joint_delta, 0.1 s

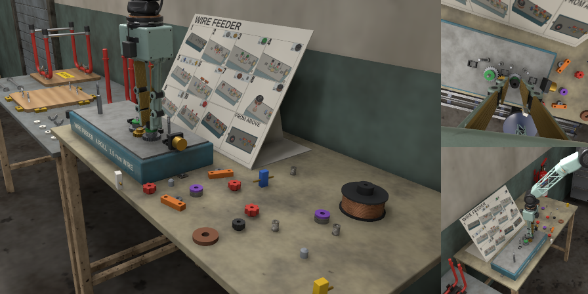R joints -22 46 91 0 42 -166, 820 314 948, 0 0 -100, 13 -99 0, 34. Torso joints 157. Base. Camera 309 -644 1308, 57 73 -38, 79 -61 1

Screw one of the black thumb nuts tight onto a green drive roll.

R500500500500500620467
